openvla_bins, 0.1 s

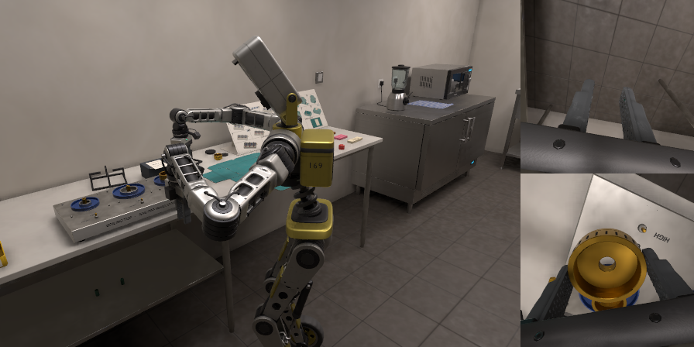R -335 -47 1575, 3 93 37, -24 37 -90, 77. L -239 137 1121, 3 93 37, 65 27 -71, 30. Base. Camera 702, -3 -93 -37

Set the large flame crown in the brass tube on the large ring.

124 127 125 128 128 128 154 128 128 128 128 128 128 69 128 128 128
